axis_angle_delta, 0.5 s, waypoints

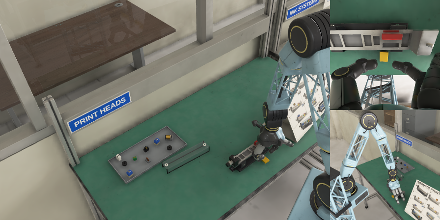R 378 -228 39, 0 1 -100, -37 -93 -1, 36, tips 0 -31 158, 30 125 157, 0 28 160, -30 125 157. Base. Camera 107 789 1279, 47 -56 -68, -81 -57 -8

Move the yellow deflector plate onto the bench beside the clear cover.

position: 0.1 0.2 -3.6; rotation: -0.90 0.44 -0.01 2.0; thumb: 0.0 0.0 0.0; index: 0.0 0.0 0.0; middle: 0.0 0.0 0.0; ring: 0.0 0.0 0.0
base: 0.0 0.0 0.0
